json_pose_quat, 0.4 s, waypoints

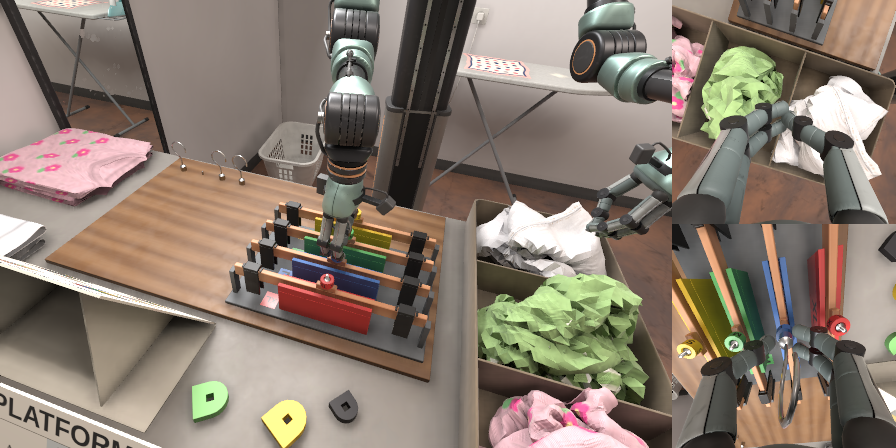R 587 -246 963, 0 0 -100, 93 -37 0, 18, tips 0 -18 145, 12 17 147, -12 17 146. L 588 181 1046, 1 -42 -91, -100 0 -1, 0, tips 0 6 144, 12 -3 146, -12 -3 146. Base. Camera 1045 -266 1397, -76 2 -64, -3 100 6
{"right": {"position": [0.587, -0.246, 0.963], "rotation": [0.001, 0.829, 0.559, 0.001], "gripper": 0.018, "thumb": [0.000, -0.018, 0.145], "index": [0.012, 0.017, 0.147], "middle": [-0.012, 0.017, 0.146]}, "left": {"position": [0.588, 0.181, 1.046], "rotation": [0.150, 0.691, -0.690, 0.154], "gripper": 0.000, "thumb": [0.000, 0.006, 0.144], "index": [0.012, -0.003, 0.146], "middle": [-0.012, -0.003, 0.146]}, "base": [0.000, 0.000, 0.000]}

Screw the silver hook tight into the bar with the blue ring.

{"right": {"position": [0.586, -0.249, 0.964], "rotation": [0.000, 0.499, 0.866, 0.001], "gripper": 0.005, "thumb": [0.000, -0.012, 0.145], "index": [0.012, 0.009, 0.147], "middle": [-0.012, 0.010, 0.146]}, "left": {"thumb": [0.000, 0.005, 0.144], "index": [0.012, -0.002, 0.146], "middle": [-0.012, -0.002, 0.146]}}
